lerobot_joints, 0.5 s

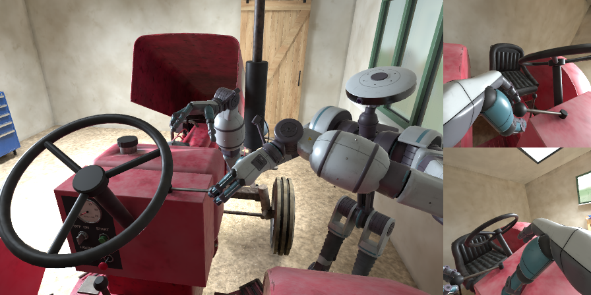R joints 68 29 2 116 40 -87 55, 742 -284 143, 56 59 -58, 83 -41 39, 119, tips 21 -14 152, 30 130 154, 6 130 155. L joints 116 33 -83 102 51 -75 120, 819 -27 57, 41 -55 -73, -83 -55 -6, 44, tips 22 -24 153, 30 -87 155, 6 -90 154. Torso joints 529. Camera 1223 530 488, -55 -74 -40, -80 59 0
{"right_j1.pos": 67.6, "right_j2.pos": 29.4, "right_j3.pos": 2.1, "right_j4.pos": 116.1, "right_j5.pos": 40.4, "right_j6.pos": -87.5, "right_j7.pos": 54.8, "right_grip.pos": 100, "right_thumb_x.pos": 21.3, "right_thumb_y.pos": -13.5, "right_thumb_z.pos": 151.9, "right_index_x.pos": 30.0, "right_index_y.pos": 129.6, "right_index_z.pos": 153.6, "right_middle_x.pos": 5.7, "right_middle_y.pos": 130.2, "right_middle_z.pos": 154.5, "left_j1.pos": 116.3, "left_j2.pos": 32.7, "left_j3.pos": -82.6, "left_j4.pos": 101.8, "left_j5.pos": 50.8, "left_j6.pos": -74.9, "left_j7.pos": 120.1, "left_grip.pos": 37, "left_thumb_x.pos": 21.7, "left_thumb_y.pos": -24.3, "left_thumb_z.pos": 153.2, "left_index_x.pos": 29.7, "left_index_y.pos": -87.3, "left_index_z.pos": 155.0, "left_middle_x.pos": 6.1, "left_middle_y.pos": -89.6, "left_middle_z.pos": 154.4, "t1.pos": 529.4}

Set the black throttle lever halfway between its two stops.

{"right_j1.pos": 67.6, "right_j2.pos": 29.4, "right_j3.pos": 2.1, "right_j4.pos": 116.1, "right_j5.pos": 40.4, "right_j6.pos": -87.5, "right_j7.pos": 54.8, "right_grip.pos": 100, "right_thumb_x.pos": 21.2, "right_thumb_y.pos": -13.5, "right_thumb_z.pos": 151.9, "right_index_x.pos": 30.0, "right_index_y.pos": 129.5, "right_index_z.pos": 153.6, "right_middle_x.pos": 5.7, "right_middle_y.pos": 130.2, "right_middle_z.pos": 154.5, "left_j1.pos": 115.9, "left_j2.pos": 32.2, "left_j3.pos": -82.7, "left_j4.pos": 101.4, "left_j5.pos": 50.1, "left_j6.pos": -74.7, "left_j7.pos": 120.5, "left_grip.pos": 26, "left_thumb_x.pos": 21.4, "left_thumb_y.pos": -31.8, "left_thumb_z.pos": 153.2, "left_index_x.pos": 29.7, "left_index_y.pos": -85.8, "left_index_z.pos": 155.0, "left_middle_x.pos": 6.1, "left_middle_y.pos": -79.9, "left_middle_z.pos": 154.4, "t1.pos": 529.5}
